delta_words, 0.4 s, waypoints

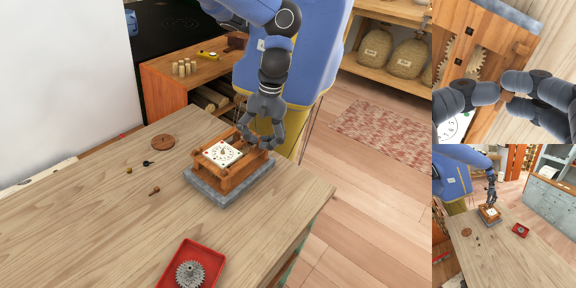R 154 554 650, -2 100 -3, 93 1 -37, 2, tips 0 -15 159, 15 6 158, -15 13 160. Base. Camera 687, 2 65 76, 100 -4 0

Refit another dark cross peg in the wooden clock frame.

R left 4 down 21 near 6 tipnear 1 tipleft 1 close 2t500505498i500498499m500492496 B500500500
